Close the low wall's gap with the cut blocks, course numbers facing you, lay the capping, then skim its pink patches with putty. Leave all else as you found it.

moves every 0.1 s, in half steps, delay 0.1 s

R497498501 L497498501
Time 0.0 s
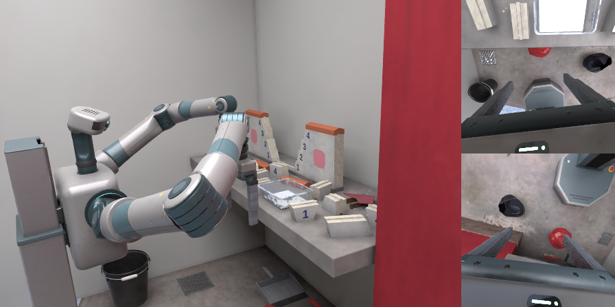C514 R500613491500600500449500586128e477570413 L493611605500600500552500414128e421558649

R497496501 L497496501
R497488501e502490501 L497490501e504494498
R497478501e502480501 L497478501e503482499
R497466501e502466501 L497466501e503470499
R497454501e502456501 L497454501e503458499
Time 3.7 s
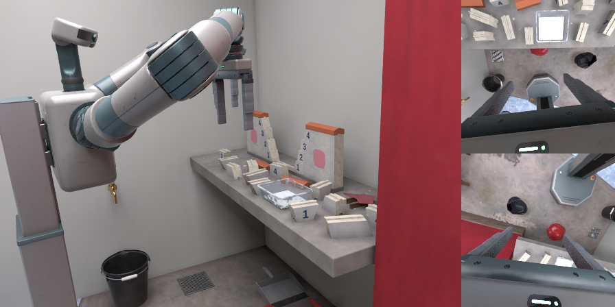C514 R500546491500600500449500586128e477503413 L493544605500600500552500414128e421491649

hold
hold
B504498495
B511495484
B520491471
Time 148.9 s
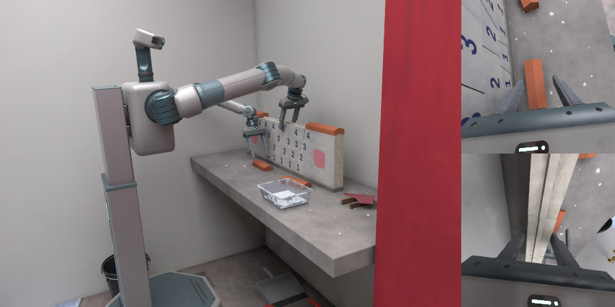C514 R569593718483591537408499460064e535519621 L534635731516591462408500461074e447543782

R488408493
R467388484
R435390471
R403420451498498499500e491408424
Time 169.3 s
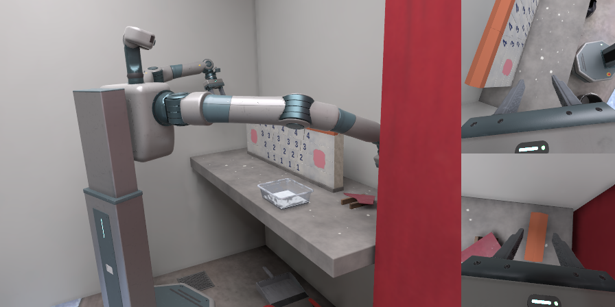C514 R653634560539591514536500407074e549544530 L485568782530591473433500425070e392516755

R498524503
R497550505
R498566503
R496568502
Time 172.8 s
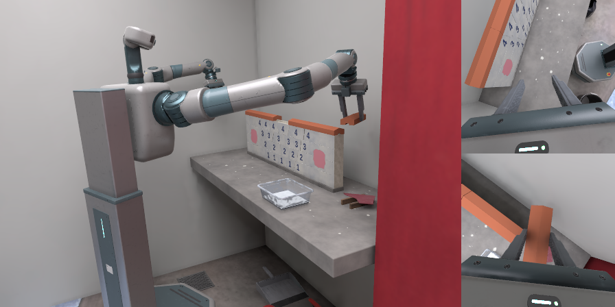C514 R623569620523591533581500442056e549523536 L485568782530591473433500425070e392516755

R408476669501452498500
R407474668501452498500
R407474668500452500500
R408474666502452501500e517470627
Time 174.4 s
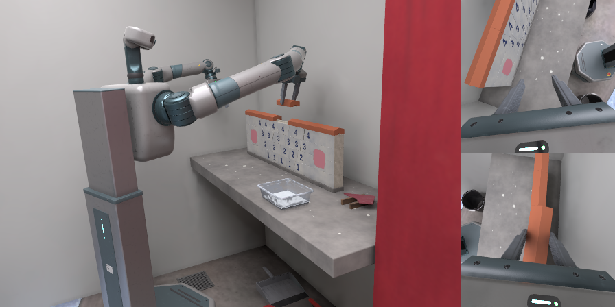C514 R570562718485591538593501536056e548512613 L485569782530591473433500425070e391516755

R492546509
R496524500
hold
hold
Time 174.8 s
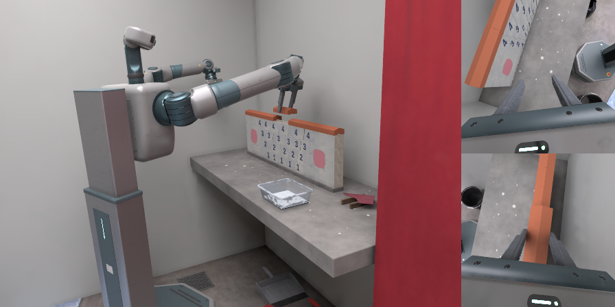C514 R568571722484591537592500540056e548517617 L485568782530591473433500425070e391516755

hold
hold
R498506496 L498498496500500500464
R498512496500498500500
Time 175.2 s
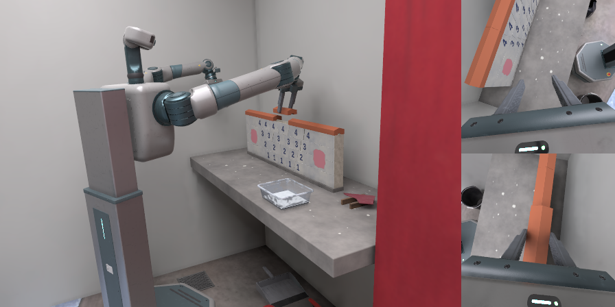C514 R567571722484591537592500540056e548518617 L485568782530591473433500425070e391516755

R499512494
R498508496
R498514496
R498526496e499512509
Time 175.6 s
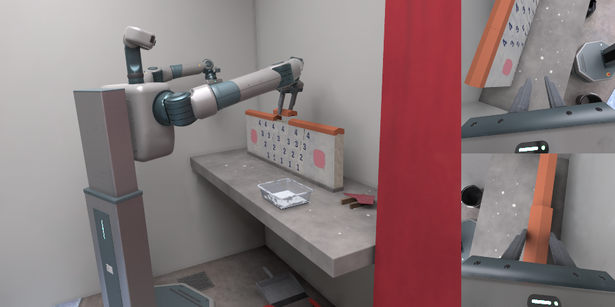C514 R568574722483591537591500541056e548519617 L485568782530591473433500425034e391516755

R498538496
R498542496
R498540496
R498532496
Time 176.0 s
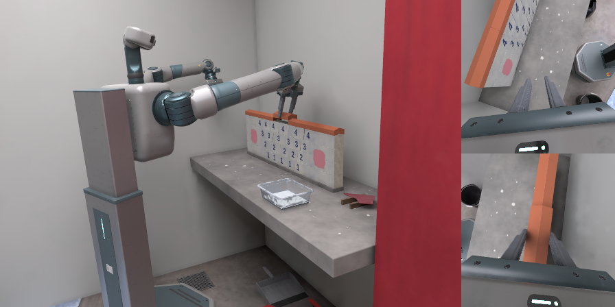C514 R568579722483591537591500541056e549521616 L485568782530591473433500425034e391516755

R497520498501500498500
R497512498499500497514
L497498498
hold
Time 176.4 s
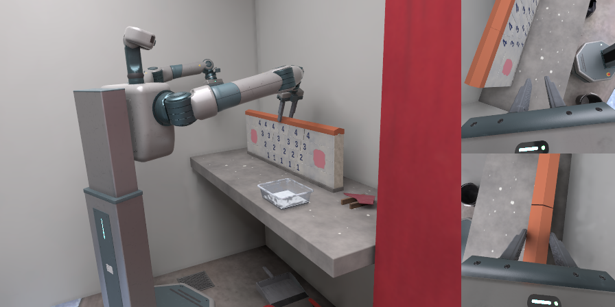C514 R568583722484591537591500541070e550523615 L485568782530591473433500425034e391516755

R498500499500500500500
hold
hold
R497494498
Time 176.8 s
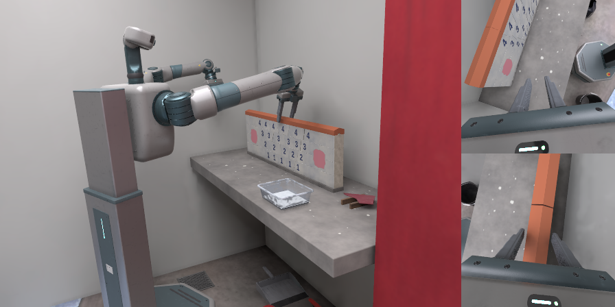C514 R568584722484592537591499541070e549523616 L485568782530591473433500425034e392516755

R497478498
R499456494500502500534
R508430476497510501500
R521416452496524502500
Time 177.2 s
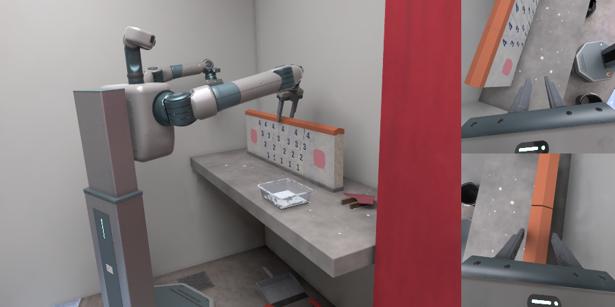C514 R568582722484592537591499541072e549522616 L485568782530591473433500425034e392516755

R541428408492544502500
R560452370489562503500
R574478341486574503500e522460370
R579492328486582503500
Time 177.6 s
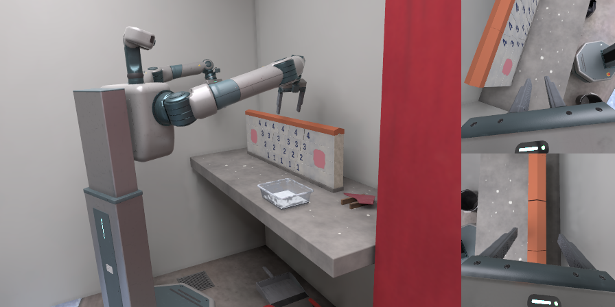C514 R573571712490593536597501523104e551515606 L484569782530591472433500425034e391516755

R581498322485584502500
R579500321483584504500
R579500321483586504500
R576500321483586504500
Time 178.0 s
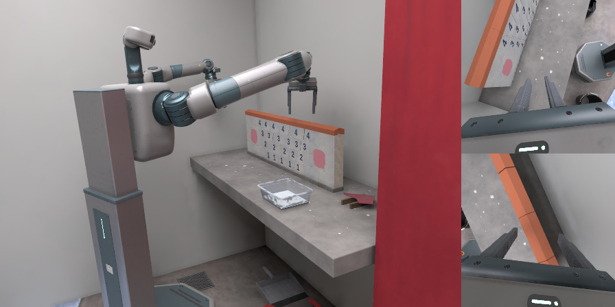C514 R586570686504595531598503480104e554510584 L485568782530591473433500425034e392516755

R576500326485582505500e496492412
R571500330485580505500
R568498335489578507500
R567498337491578511500
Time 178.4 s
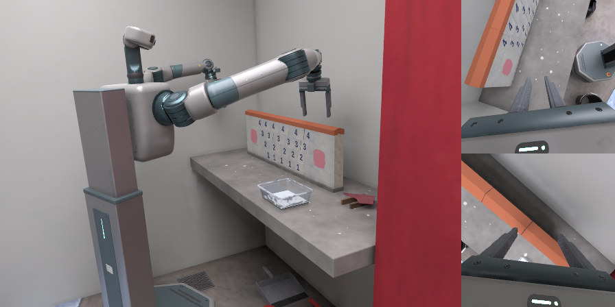C514 R598570659512597519580502440104e554508568 L485568782530591473433500425034e392516755

R567498332494580513500
R569502329494582513500
R569506326496584514500e495516447
R569516326495584516500e494522454
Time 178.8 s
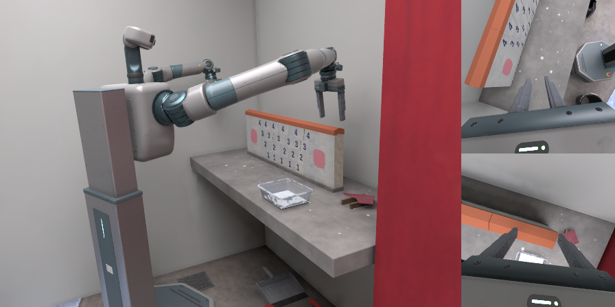C514 R609571634512599511548503413104e553511556 L485568782530591473433500425034e392516755

R567532329495582516500e498538461
R564550334496580514500
R559576346496574514500
R554600357495568511500
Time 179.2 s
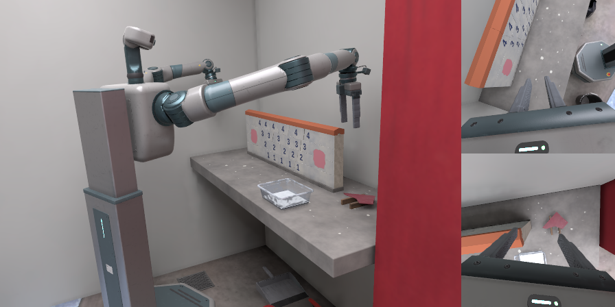C514 R620575609507600504506504400104e552516548 L485568782530591473434500425034e392516755

R545626379496558510500
R535646402496548507500
R526662429497536505500
R517672450498524503500
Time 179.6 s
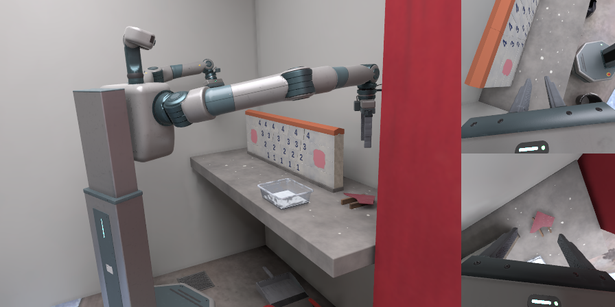C514 R628592589501600501473502404104e553524545 L485568781530591473433500425034e392516755

R509676470499514502500e514566527
R503670483
R500640493
R498606496499502497500
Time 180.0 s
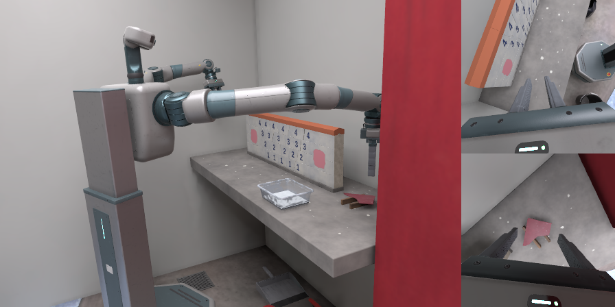C514 R631619583499600500463500407104e555534548 L485568782530591473433500425034e392516755

R497562498
hold
hold
hold
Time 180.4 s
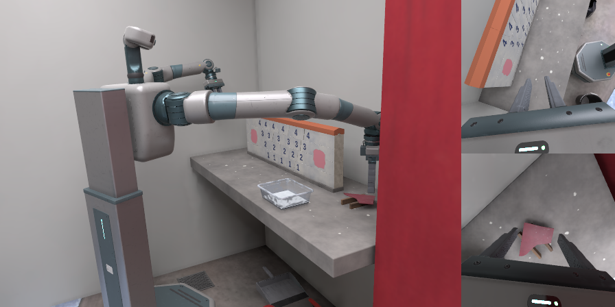C514 R631633582500600500462500407104e556540550 L485568782530591473433500425034e392516755

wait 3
R496496502
L496500500
hold
hold
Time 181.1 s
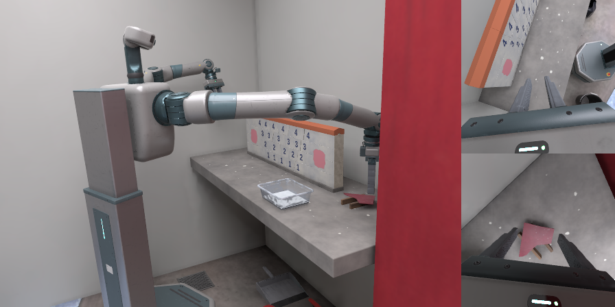C514 R631633582500600500462500407104e556540550 L485568782530591473433500425034e392516755

hold
hold
R496510500 L496498500
R496528500
R496554500
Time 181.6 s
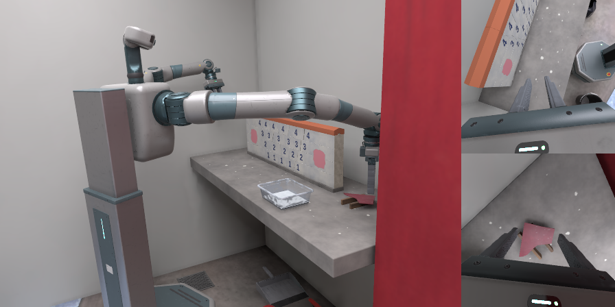C514 R631634583500600500462500407104e556540550 L485569782530591473433500425034e392516755

R497570498
R497570498
R497556498
R496534500
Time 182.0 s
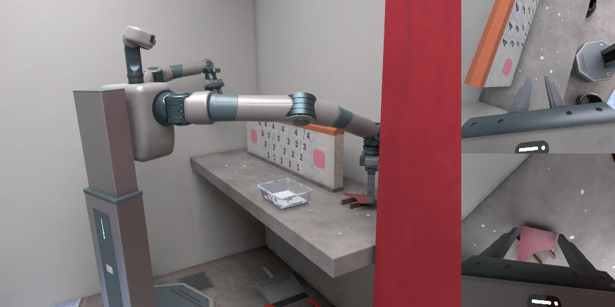C514 R631644582500600500462500407104e556545553 L485569782530591473434500425034e392516755

R496516500500500500493
hold
hold
hold
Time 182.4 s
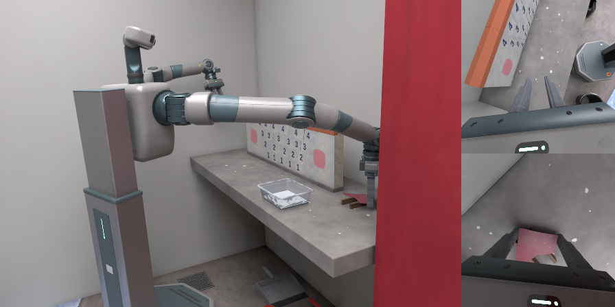C514 R631648582500600500462500407097e557548554 L485569782530591473433500425034e392516755

R496496500501500498495
hold
R496496500500500500490
R497496501500500500490
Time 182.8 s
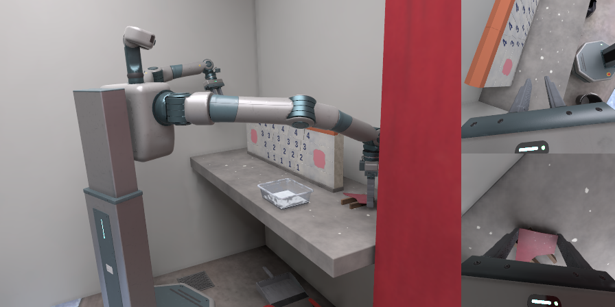C514 R631648582500600500462500407095e557548554 L485569782530591473433500425034e392516755

R497496501500500500490
hold
R496492500
R496476500
R491454499
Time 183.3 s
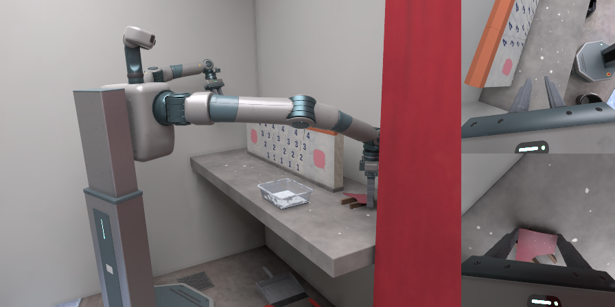C514 R631648582500600500462500407095e557548554 L485569782530591473433500425034e392516755

R469422504500498500500
R444390510499496502500
R415368515499494502500
R397358518499492502500
